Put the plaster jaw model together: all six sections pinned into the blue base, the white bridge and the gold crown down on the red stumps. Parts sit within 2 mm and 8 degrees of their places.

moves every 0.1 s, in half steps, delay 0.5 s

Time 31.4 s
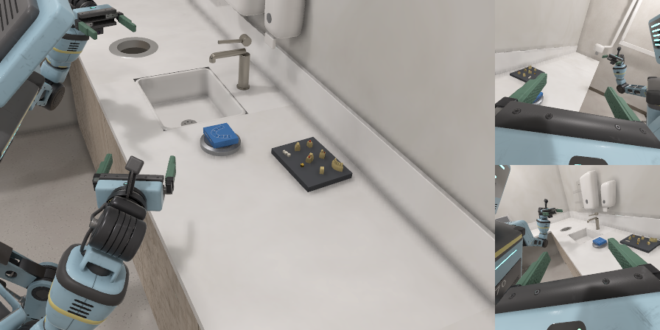C538 R457650453499506600600500501110e414708382 L417644586568507427427493432110e348710615

hold
R500494500e498492493 L500494500
R498480499e494472483 L498482499e500484500
R498464499e490452477 L498466499e500470500
R498452499501500498500e492440477 L498454499501500498500e501456503
R498446499e495436481 L500446500e502450507
R500448500e495440485 L500448500e502452505
R500456500e494446489 L499454502e499456502
R500458500e493448491 L499458502e500458500
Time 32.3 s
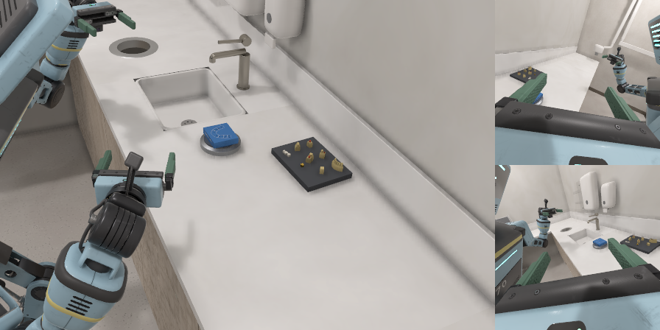C538 R457645453499506600600500501110e413702379 L416640586568506427427493432110e349707615

R500460500e492450493 L500460500e498460499
R502464501e490452492 L501464498e497462497
R503476499e484456492 L503474499e495470491
R503494499499500502500e484474492 L504490500499500502500e495484491
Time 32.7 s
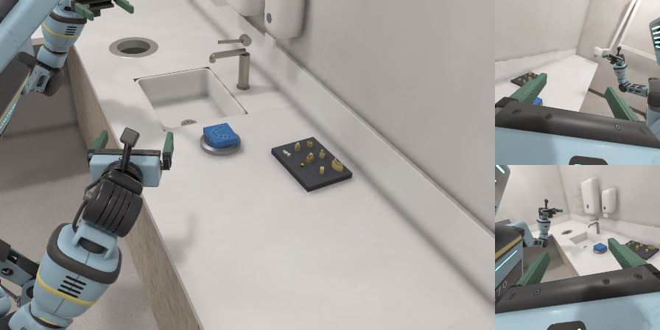C538 R456634453499506600600499501110e412689375 L416628586568506427427493432110e349696616

Re493492495 L502502501
R502504501
L500498500
hold
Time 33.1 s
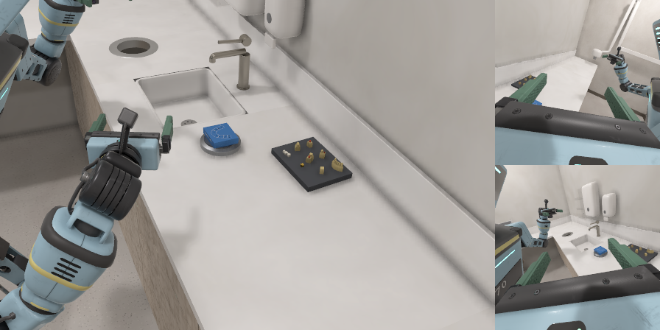C538 R457626453499506600600499501110e409679373 L416620586568506427427493432110e348688616

hold
B503498498
B510493494
R503500499 B518486489
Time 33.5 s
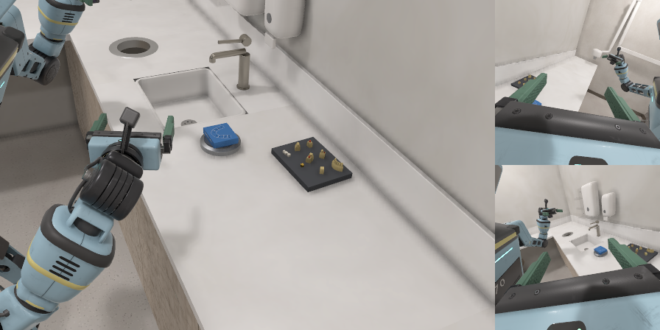C538 R457627453499506600600500501110e408678373 L417621586568506427427493432110e348687615

B526480484
B533476480
B538471476
B542468473
B545465471
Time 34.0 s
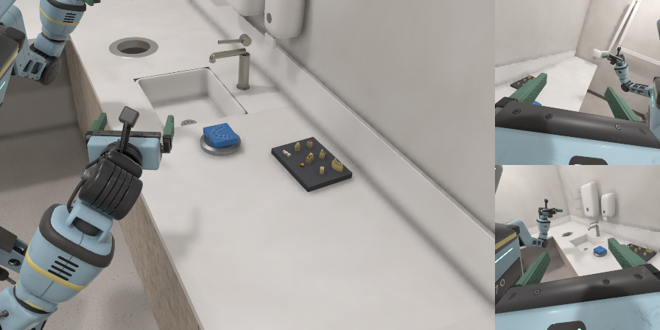C538 R460626448501507600600500499110e411678369 L422621582566506425426493433110e354687612

B548464470
B548464470
B546465472
B543467473
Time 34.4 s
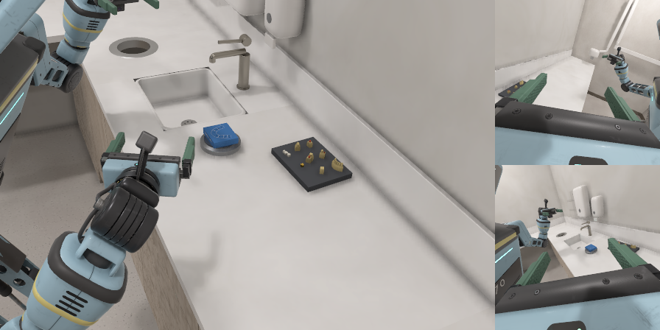C538 R474626427508507599600500492110e419678352 L446621563561506421421493439110e380687598

B538470475
B534474478
B528479483
B521485487
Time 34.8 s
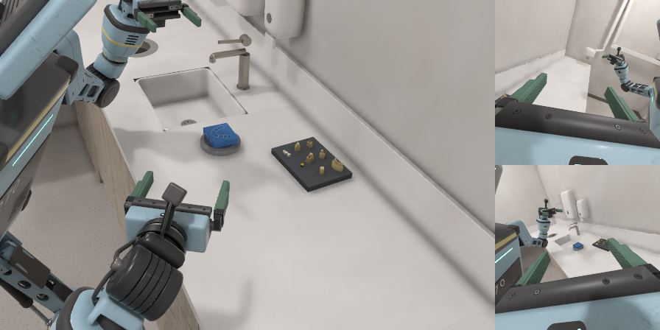C538 R488627402516506599599500484110e428678329 L471621540554507416417492445110e411687578

B513491492
hold
hold
hold
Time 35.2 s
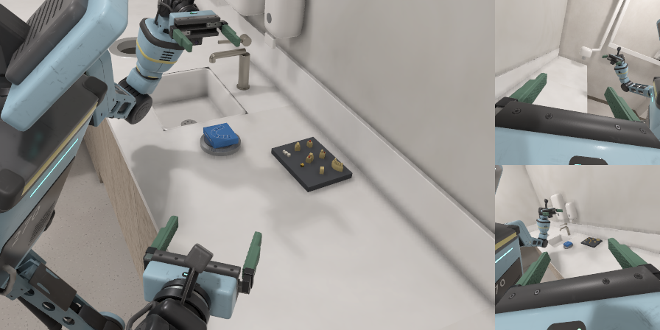C538 R499627378523506597597500477110e433678311 L491621517548507413413493452110e433687561

hold
hold
hold
hold
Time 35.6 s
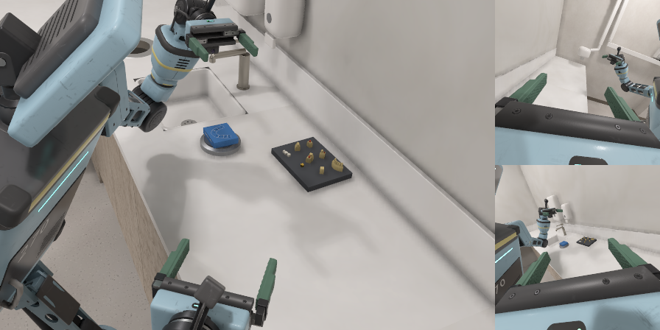C538 R501627372525506597597500475110e434678308 L497621511546507412412493453110e438687557

hold
L509514506
L520530514501496503500
L531548525504488510500
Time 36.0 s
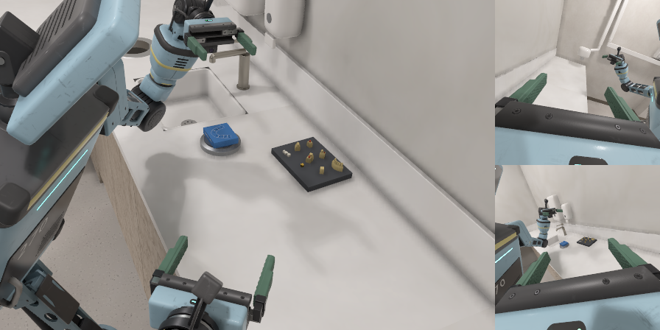C538 R501627372525506597597500475110e434678308 L497621511546506412412493453110e438687557

L539562531509480516500
L541564533510476519500
L539562533509474521500
L539560533509472521500
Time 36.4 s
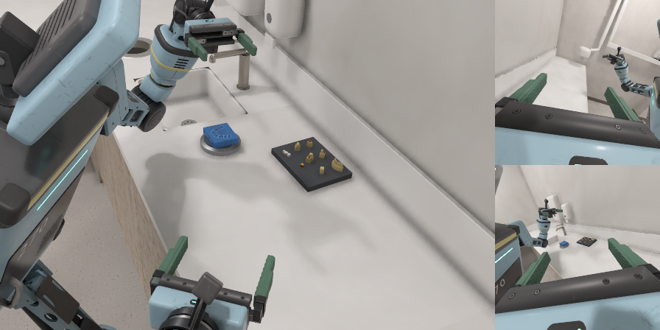C538 R501627372525506597597500475110e434678308 L499624513547507412413492452110e437689556

L538560530511472522500
L537560532511472522500
L537560532511472522500
L536560534511472522500
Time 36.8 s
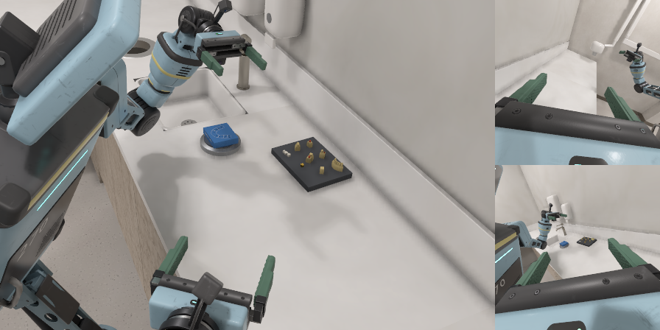C538 R501627372525506597597500475110e434678308 L508637520560520422424484438110e431691556

L534560533511472522500
L534560533511472522500
L534560533511472522500
L534560533511472522500
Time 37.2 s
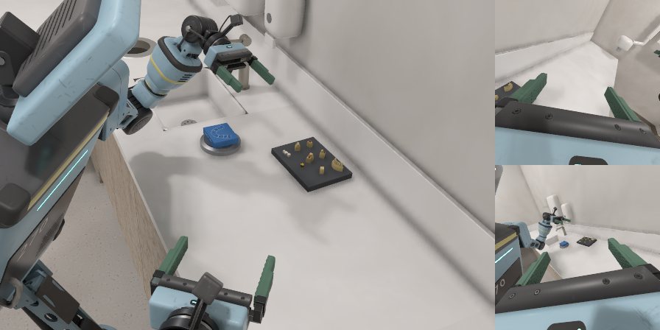C538 R501627372525506597597500475110e434678308 L515649526569533436439479424110e427689558

L534560533509472521500
L532558534509472521500
L532558534511472522500
L532558534512472520500
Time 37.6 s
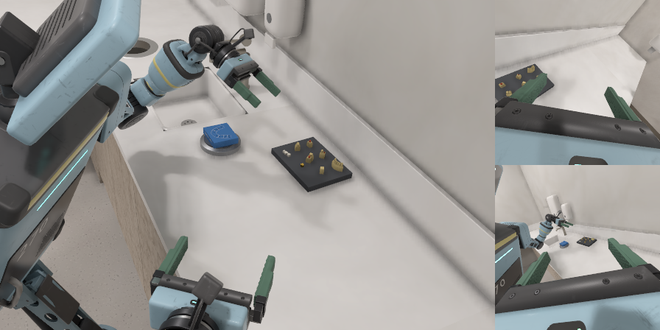C538 R501627372525506597597500475110e434678308 L523662533574550454460478411110e425686561

L530558533512472520500
L531558531511474522500
L531558531509474521500
L531558531509472521500
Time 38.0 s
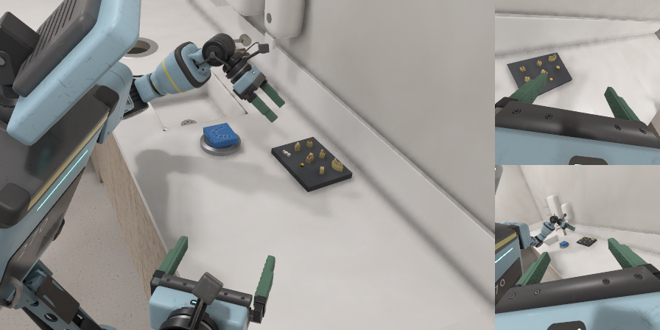C538 R501627373525506597597500475110e434678308 L531675540572564474483480403110e427681564

L529558531511472522500
L530556533510476519500e549460502
L531556531507480516500e550494488
L527550524506486511500
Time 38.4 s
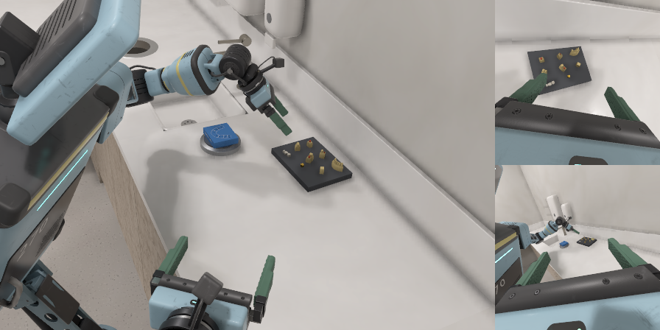C538 R501627373525506597597500475110e434678308 L538688547564577494506488401110e433672567

L521540517504494506500
L512524509501498503500
L504510501
hold
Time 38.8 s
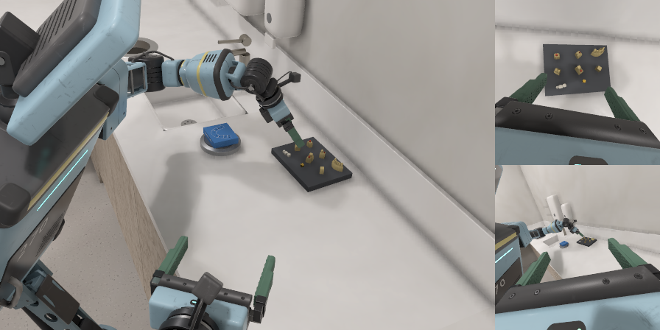C538 R501626372525506597597500475110e434678308 L545701554552585512527497404110e444665567

hold
L512502496500498500460
L525504491500494500460
L545506483500486500460
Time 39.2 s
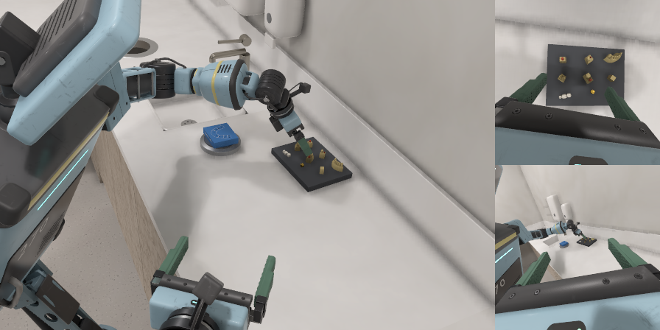C538 R501627373525506597597500475110e434678308 L549708557547587516532500405110e448668564

L562508479500476500468
L571508472500470500500
L574508471501468498500
L569508472501470498500
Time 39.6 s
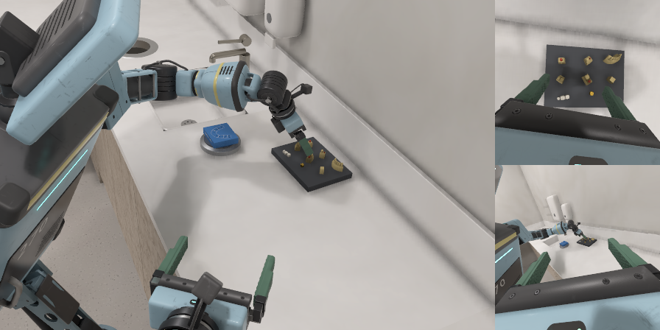C538 R501626373525506597597500475110e434678308 L552708556547587517534500406086e451670562

L561506477500474500500e568488441
L545504483500484500500e550478462
L530502490501492498500e529484475
L515502495e513492488
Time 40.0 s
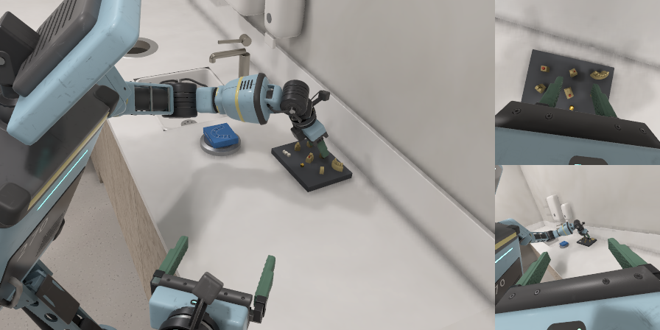C538 R501627373525506597597500475110e434678308 L566710551542587526553499415054e468677548

hold
hold
hold
L498510499500502500500
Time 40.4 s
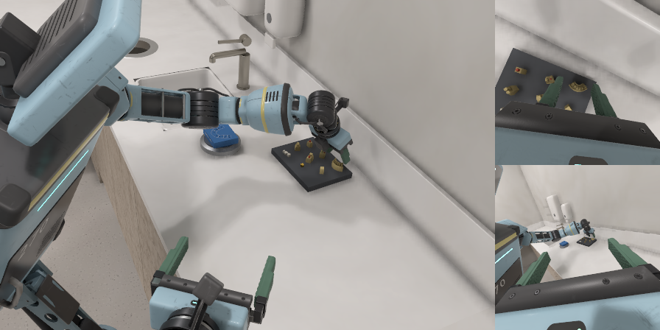C538 R501626372525506597597500475110e434678308 L577711547538587531564499423054e479674537

L496520500502504501500
L497526501
L500526500500502500500
L498522499
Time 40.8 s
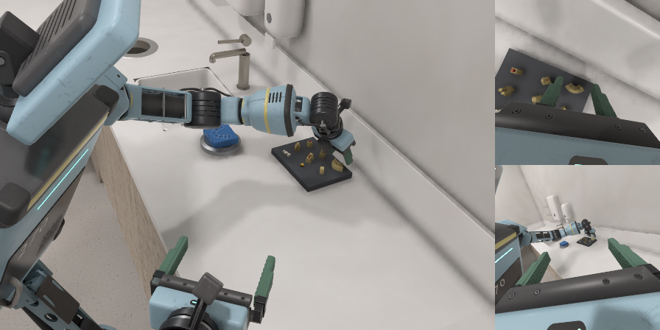C538 R501627372525506597597500475110e433678308 L577711547539587531564499423054e480674537

L500514500
L500508500
hold
L500502500
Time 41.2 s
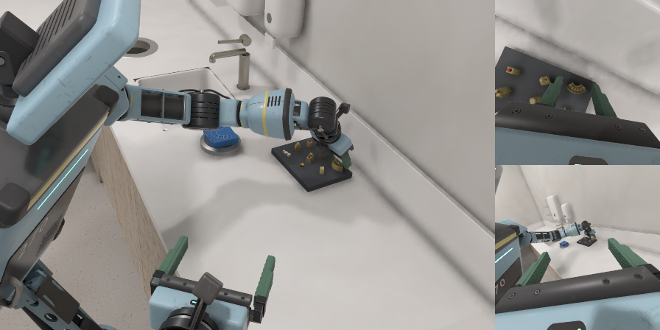C538 R501627373525506597597500475110e433678308 L577717547539587531562500422054e479675537

L500502500500500500460
L500500500500500500460
L500500500500500500460
L500500500500500500490
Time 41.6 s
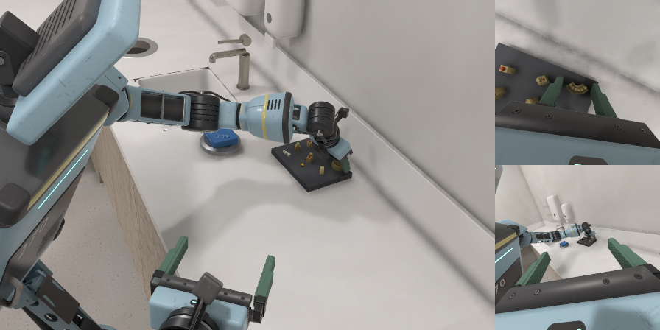C538 R501627372525506597597500475110e434678308 L577718547539587531562500422054e478676537

L500500500500500500490
L500496500500500500490
L500492500
L500486500
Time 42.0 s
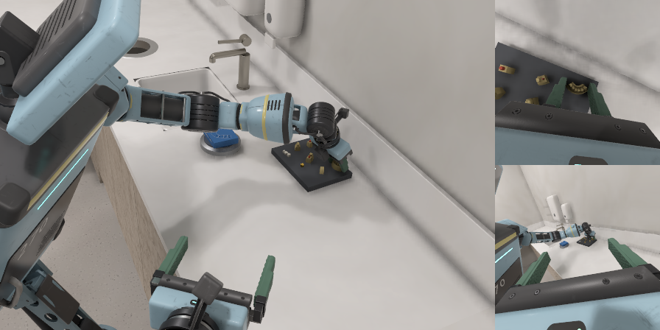C538 R501627372525506597597500475110e433678308 L577719547539587531562500422041e478676537

L500482500
L500480500
L500482500
L500490500
L500496500
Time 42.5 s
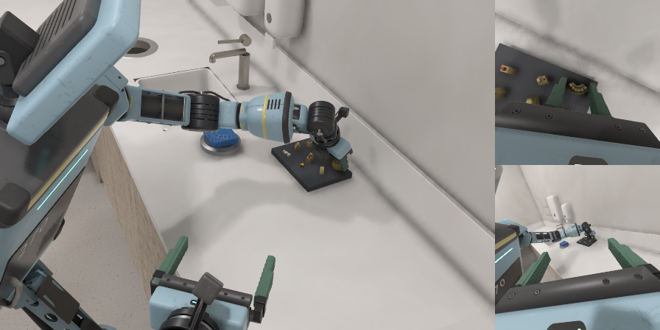C538 R501627373525506597597500475110e433678308 L577717547539587531562500422041e479676537

hold
hold
L499484502
L495466502
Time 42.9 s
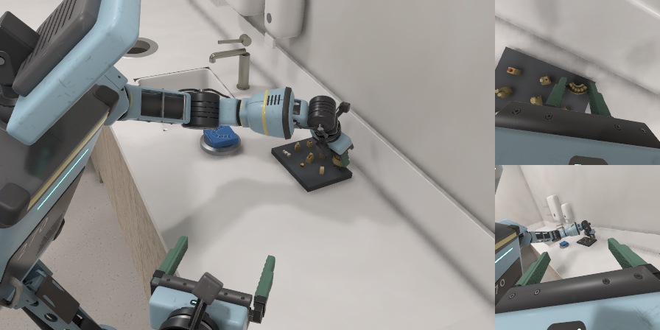C538 R501627372525506597597500475110e433678308 L577714547539587531562500422041e479674538

L483442504500502500500
L468428509
L446430517499504502500
L427444523499508502500
L414462526498508499500
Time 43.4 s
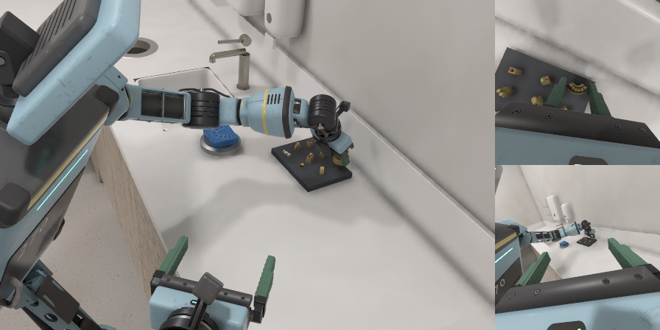C538 R501627372525506597597500475110e433678308 L576710547539587531562500422041e479673539

L410476527497506501500
L416488523499506502500
L427494523499506502500
L434498521499506502500e425398554
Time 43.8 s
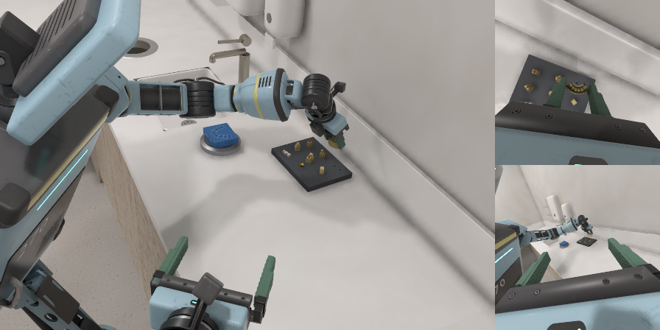C538 R501627372525506597597500475110e433678308 L567697550540587530560500420041e470669550

L441498518
L448500512498504499500e451340519
L451500511497506501500e462356502
L444498517499506502500e460382493
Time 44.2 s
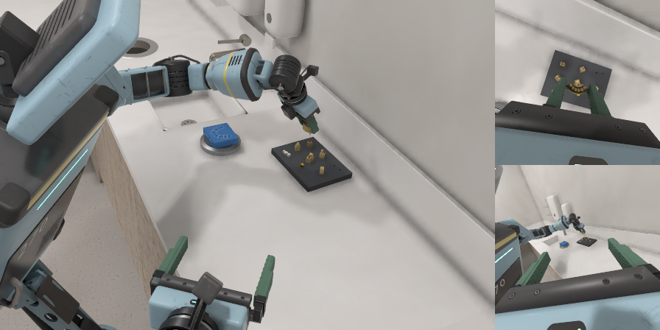C538 R501627373525506597597500475110e433678308 L549692555541587528556500417041e453659565

L427498523500506500500e448392486
L408500526499506502500
L401498527499506502500
L401500527499508502500
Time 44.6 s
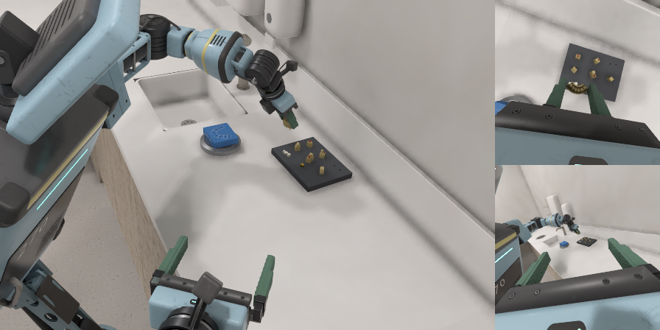C538 R501627372525506597597500475110e434678308 L535692559542587526552500415041e442628571

L403502528499508502500
L404504526499506502500
L406512525500506500500
L418524523500506500500
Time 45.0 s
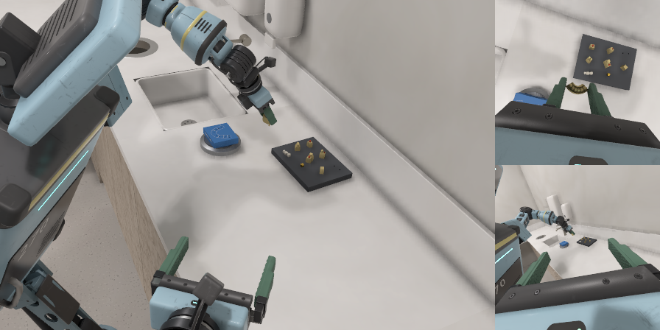C538 R501627373525506597597500475110e434678308 L520692564543587524549500413041e428606567

L444538517
L470546510
L490540503
L498528499
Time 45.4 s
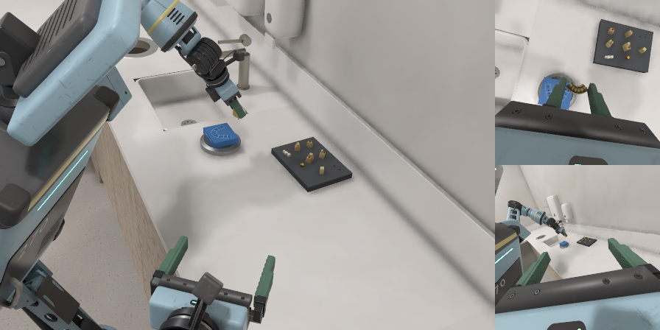C538 R501627372525506597597500475110e434678308 L498693570544587522544500410041e413595561

L500512500
hold
L500500500
hold
